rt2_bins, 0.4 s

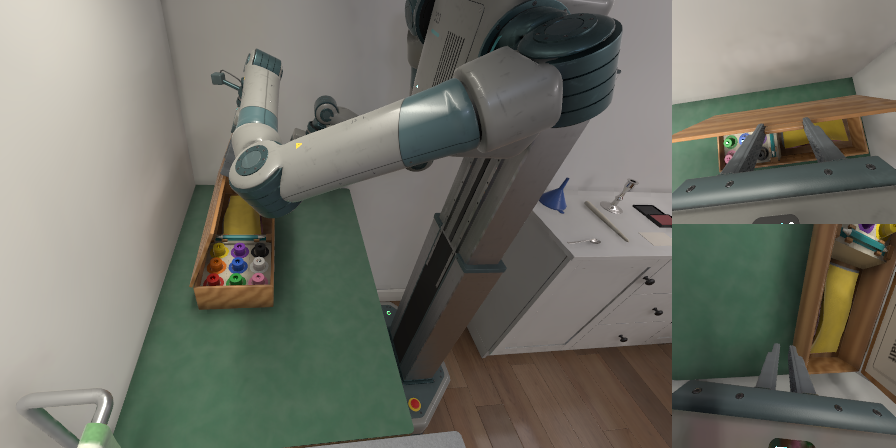R 367 -330 909, 30 1 -95, 95 0 30, 16. L 559 -150 1069, 37 0 -93, 0 -100 0, 70. Camera 429 639 1546, -17 -74 -65, -98 13 12

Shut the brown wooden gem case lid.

0 128 128 128 128 128 128 222 113 128 121 128 123 128 126
